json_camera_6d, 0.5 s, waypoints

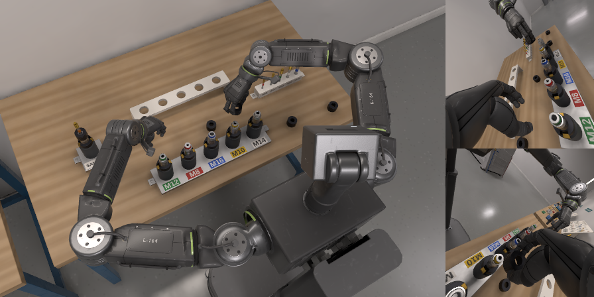R 45 -135 1269, -4 45 89, -71 61 -34, 30, tips 12 17 104, 20 60 105, 5 60 105, -8 35 47, -18 35 43. L -210 -31 1214, -5 45 89, -51 76 -41, 35, tips 12 -16 105, 20 -62 105, 6 -63 105, -8 -34 55, -18 -33 50. Base. Camera 1284, 5 -45 -89
{"right": {"position": [0.045, -0.135, 1.269], "rotation": [0.701, 0.650, -0.294, -0.712, 0.612, -0.345], "gripper": 0.030, "thumb": [0.012, 0.017, 0.104], "index": [0.020, 0.060, 0.105], "middle": [0.005, 0.060, 0.105], "ring": [-0.008, 0.035, 0.047], "little": [-0.018, 0.035, 0.043]}, "left": {"position": [-0.210, -0.031, 1.214], "rotation": [0.859, 0.475, -0.190, -0.509, 0.758, -0.409], "gripper": 0.035, "thumb": [0.012, -0.016, 0.105], "index": [0.020, -0.062, 0.105], "middle": [0.006, -0.063, 0.105], "ring": [-0.008, -0.034, 0.055], "little": [-0.018, -0.033, 0.050]}, "base": [0.000, 0.000, 0.000]}

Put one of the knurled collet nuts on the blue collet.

{"right": {"position": [-0.035, -0.074, 1.244], "rotation": [0.804, 0.545, -0.238, -0.593, 0.705, -0.390], "gripper": 0.016, "thumb": [0.014, 0.031, 0.101], "index": [0.019, 0.052, 0.103], "middle": [0.005, 0.053, 0.103], "ring": [-0.008, 0.035, 0.047], "little": [-0.018, 0.035, 0.043]}, "left": {"position": [-0.293, -0.009, 1.204], "rotation": [0.954, 0.284, -0.093, -0.295, 0.844, -0.447], "gripper": 0.034, "thumb": [0.012, -0.016, 0.105], "index": [0.020, -0.062, 0.105], "middle": [0.006, -0.062, 0.105], "ring": [-0.008, -0.034, 0.055], "little": [-0.017, -0.033, 0.049]}, "base": [-0.001, 0.000, 0.000]}
